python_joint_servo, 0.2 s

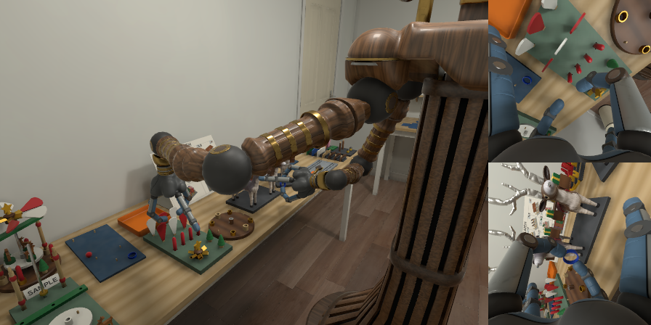R joints 40 27 -126 124 -50 -109 -73, 476 36 148, 92 -15 -36, -25 51 -83, 25, tips 0 -22 162, 127 0 172, 0 23 163, -132 0 169. L joints 72 76 -95 94 76 -86 108, 648 520 147, -1 0 -100, -8 -100 0, 39, tips 0 30 163, 143 0 160, 0 -29 163, -146 0 157. Torso joints 387. Base. Camera -140 1082 711, 58 -73 -35, -79 -62 -2
right.servo_j([0.699, 0.472, -2.204, 2.166, -0.876, -1.907, -1.268])
right.gripper.move(0.025)
right.move_thumb(0.000, -0.022, 0.162)
right.move_index(0.127, 0.000, 0.172)
right.move_middle(0.000, 0.023, 0.163)
right.move_ring(-0.132, 0.000, 0.169)
left.servo_j([1.256, 1.328, -1.664, 1.635, 1.325, -1.502, 1.887])
left.gripper.move(0.039)
left.move_thumb(0.000, 0.030, 0.163)
left.move_index(0.143, 0.000, 0.160)
left.move_middle(0.000, -0.029, 0.163)
left.move_ring(-0.146, 0.000, 0.157)
torso.move(0.387)
base.move(0.000, 0.000, 0.000)

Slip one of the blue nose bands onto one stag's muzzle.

right.servo_j([0.614, 0.493, -2.173, 2.161, -0.979, -1.837, -1.277])
right.gripper.move(0.011)
right.move_thumb(0.000, -0.020, 0.161)
right.move_index(0.127, 0.000, 0.171)
right.move_middle(0.000, 0.020, 0.160)
right.move_ring(-0.135, 0.000, 0.166)
left.servo_j([1.257, 1.329, -1.664, 1.635, 1.326, -1.503, 1.887])
left.gripper.move(0.040)
left.move_index(0.147, 0.000, 0.157)
left.move_middle(0.000, -0.030, 0.163)
torso.move(0.386)
